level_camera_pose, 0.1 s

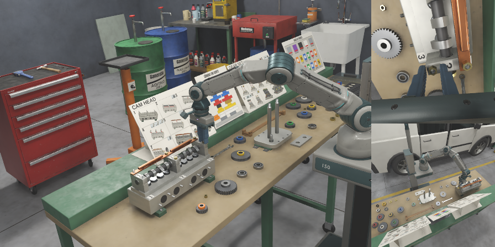R 14 726 1487, 1 100 0, -63 0 78, 22. Base. Camera 906, -4 40 92, 100 9 0
R503682622501600500437500578022 B500500500

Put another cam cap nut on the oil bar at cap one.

R503681622
